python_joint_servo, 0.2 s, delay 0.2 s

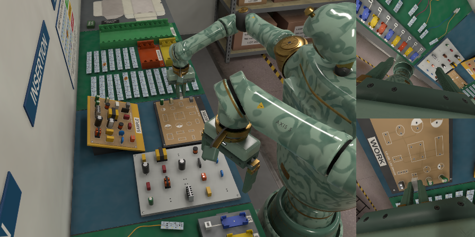R joints 77 86 -83 103 111 -89 -46, 403 -494 59, 0 0 -100, 100 0 0, 12. L joints 148 36 -113 104 162 -108 125, 437 165 359, 0 0 -100, 50 -87 0, 110. Torso joints 277. Base. Camera 627 589 931, -14 -72 -68, -98 20 -1
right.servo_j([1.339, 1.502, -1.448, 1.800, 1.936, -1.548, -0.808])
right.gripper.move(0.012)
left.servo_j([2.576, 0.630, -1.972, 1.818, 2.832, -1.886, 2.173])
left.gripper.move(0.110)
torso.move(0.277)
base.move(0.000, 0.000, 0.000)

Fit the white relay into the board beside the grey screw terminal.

right.servo_j([1.293, 1.481, -1.470, 1.773, 1.879, -1.463, -0.840])
right.gripper.move(0.000)
